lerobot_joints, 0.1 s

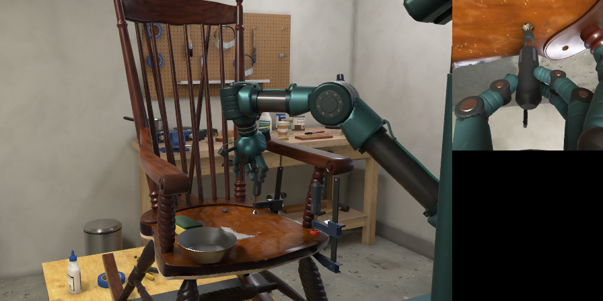R joints -38 41 59 76 73 -38, 589 252 1055, 11 -28 -95, 99 5 10, 17, tips 0 -20 144, 35 78 145, 12 15 146, -12 17 146, -35 78 145. Camera -694 955 1392, 89 -41 -17, -42 -91 0
{"j1.pos": -38.1, "j2.pos": 41.2, "j3.pos": 58.7, "j4.pos": 75.9, "j5.pos": 72.6, "j6.pos": -38.3, "grip.pos": 13, "thumb_x.pos": 0.0, "thumb_y.pos": -19.5, "thumb_z.pos": 143.8, "index_x.pos": 34.5, "index_y.pos": 77.9, "index_z.pos": 145.3, "middle_x.pos": 11.5, "middle_y.pos": 14.8, "middle_z.pos": 145.7, "ring_x.pos": -11.5, "ring_y.pos": 16.6, "ring_z.pos": 145.7, "little_x.pos": -34.5, "little_y.pos": 78.0, "little_z.pos": 144.7}

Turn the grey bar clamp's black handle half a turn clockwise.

{"j1.pos": -38.1, "j2.pos": 42.0, "j3.pos": 56.9, "j4.pos": 79.0, "j5.pos": 72.9, "j6.pos": -41.5, "grip.pos": 14, "thumb_x.pos": 0.0, "thumb_y.pos": -20.1, "thumb_z.pos": 143.7, "index_x.pos": 34.5, "index_y.pos": 77.8, "index_z.pos": 145.4, "middle_x.pos": 11.5, "middle_y.pos": 15.8, "middle_z.pos": 145.7, "ring_x.pos": -11.5, "ring_y.pos": 17.3, "ring_z.pos": 145.5, "little_x.pos": -34.5, "little_y.pos": 78.1, "little_z.pos": 144.6}
